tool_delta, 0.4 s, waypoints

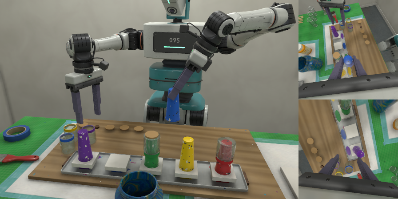R -220 363 751, 0 100 -1, -54 0 -84, 75. L 82 266 726, -48 87 12, 22 -1 97, 37. Base. Camera 562, 0 37 93, 100 0 0

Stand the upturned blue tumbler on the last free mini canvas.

R407519542500499516500 L592444562509501488495 B500500500
